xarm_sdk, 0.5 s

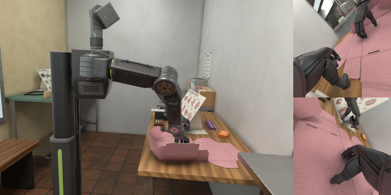R 513 -22 14, 2 1 -100, 64 77 2, 71, tips 13 -3 105, 17 81 105, 4 81 105, -11 81 102, -23 81 90. L 592 178 43, 16 -25 -95, -52 80 -30, 29, tips 13 -11 90, 13 -68 91, 5 -37 62, -8 -34 56, -18 -33 50. Base. Camera 234 -1055 503, 8 98 -19, 100 -7 4
right.set_servo_cartesian([513.1, -21.8, 14.3, 178.8, 0.2, 140.3])
right.set_gripper_position(750)
right.move_thumb(12.9, -3.0, 104.7)
right.move_index(17.4, 80.7, 105.2)
right.move_middle(3.6, 80.7, 105.5)
right.move_ring(-10.5, 81.3, 102.3)
right.move_little(-22.8, 80.6, 89.5)
left.set_servo_cartesian([591.7, 177.9, 43.1, -162.7, -0.2, -146.8])
left.set_gripper_position(301)
left.move_thumb(12.7, -11.1, 90.4)
left.move_index(13.2, -67.9, 91.3)
left.move_middle(5.1, -36.6, 62.1)
left.move_ring(-8.3, -33.6, 55.6)
left.move_little(-17.9, -32.8, 50.0)
base.move(0.0, 0.0, 0.0)

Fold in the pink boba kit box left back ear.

right.set_servo_cartesian([512.1, -22.7, 3.5, 178.4, 0.0, 140.4])
right.set_gripper_position(594)
right.move_thumb(11.9, 6.2, 104.7)
right.move_index(17.4, 80.8, 105.2)
right.move_middle(3.0, 80.5, 107.1)
right.move_ring(-10.6, 81.1, 102.4)
right.move_little(-23.1, 81.7, 88.8)
left.set_servo_cartesian([606.2, 186.8, 11.2, -172.2, 0.0, -147.0])
left.set_gripper_position(298)
left.move_thumb(12.6, -11.1, 90.4)
left.move_middle(5.1, -36.6, 62.2)
left.move_ring(-8.3, -33.7, 55.7)
left.move_little(-17.7, -32.8, 50.1)
base.move(-0.1, 0.0, 0.0)
